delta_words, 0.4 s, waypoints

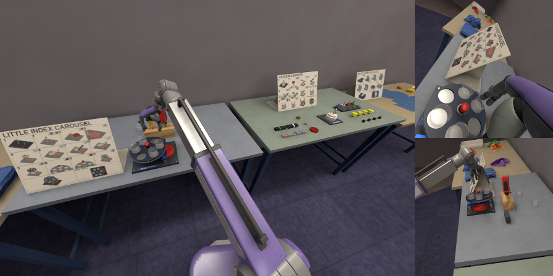R -280 432 552, -1 100 -2, -100 -1 8, 62, tips 15 9 122, 24 87 123, 6 85 123, -9 31 79, -18 32 70. Base. Camera 644, 0 67 74, 100 0 0

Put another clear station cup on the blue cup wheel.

R right 14 up 58 away 65 tipaway 1 cw 12 open 1t500500500i500501500m500501500r500500499l500500501 B500500500
